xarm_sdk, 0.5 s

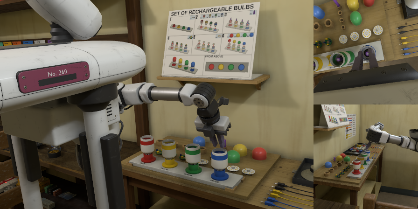R 660 -166 963, 47 0 -88, 0 -100 0, 17. Base. Camera -325 -634 1378, 78 58 -23, 58 -81 -6
arm.set_servo_cartesian([660.1, -166.1, 963.3, -179.8, -27.8, -0.4])
arm.set_gripper_position(131)
base.move(0.0, 0.0, 0.0)

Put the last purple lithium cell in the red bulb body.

arm.set_servo_cartesian([748.4, -127.1, 975.9, -179.7, -27.7, -0.4])
arm.set_gripper_position(200)
base.move(0.0, 0.1, 0.0)
